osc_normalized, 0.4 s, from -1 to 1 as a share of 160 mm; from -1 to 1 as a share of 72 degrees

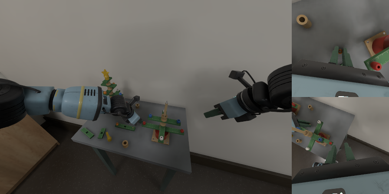R 464 -254 1014, 46 20 -87, 39 -92 0, 26. L 582 37 824, 30 -40 -87, -80 -60 0, 13. Base. Head 0 38. Camera 210 0 1296, 79 0 -62, 0 -100 0

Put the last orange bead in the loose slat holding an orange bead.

[0.000, 0.000, 0.000, 0.000, 0.000, 0.000, 0.52, -0.202, 0.152, 0.198, -0.001, -0.001, 0.001, 0.99, 0.000, 0.000, 0.000, 0.000, 0.000]
